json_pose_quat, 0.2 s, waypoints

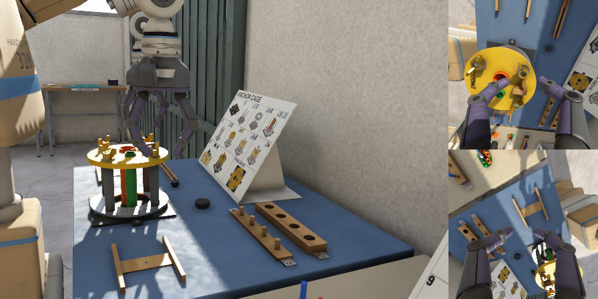R 308 -298 222, 0 0 -100, -87 50 0, 35, tips 0 -26 146, 0 26 146. L 354 51 205, 0 0 -100, 98 19 0, 48, tips 0 33 146, 0 -32 147. Base. Camera 163 -864 367, 40 88 -24, 91 -41 3
{"right": {"position": [0.308, -0.298, 0.222], "rotation": [0.001, -0.500, 0.866, -0.001], "gripper": 0.035, "thumb": [0.000, -0.026, 0.146], "index": [0.000, 0.026, 0.146]}, "left": {"position": [0.354, 0.051, 0.205], "rotation": [0.000, 0.638, 0.770, 0.002], "gripper": 0.048, "thumb": [0.000, 0.033, 0.146], "index": [0.000, -0.032, 0.147]}, "base": [0.000, 0.000, 0.000]}

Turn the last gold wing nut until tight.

{"right": {"position": [0.307, -0.299, 0.222], "rotation": [0.001, -0.499, 0.866, 0.000], "gripper": 0.036, "index": [0.000, 0.025, 0.146]}, "left": {"position": [0.354, 0.051, 0.188]}, "base": [0.000, 0.000, -0.001]}
